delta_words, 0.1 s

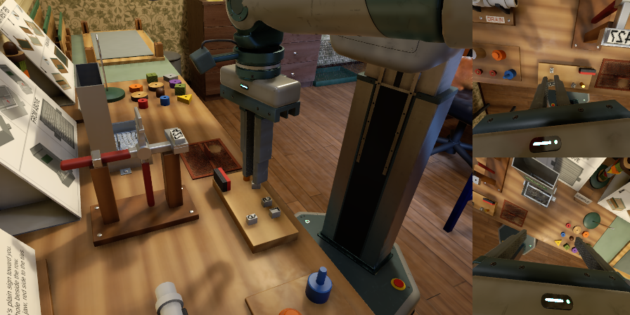R -226 105 866, 0 100 0, -66 0 75, 128. L 40 321 448, 3 100 -5, -59 6 80, 17. Base. Camera 452, 2 55 84, 100 -3 0

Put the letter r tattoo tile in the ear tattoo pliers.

R right 0 tipaway 0 L left 24 up 30 away 13 tipnear 2 cw 31 tipright 1 close 17 B500500500
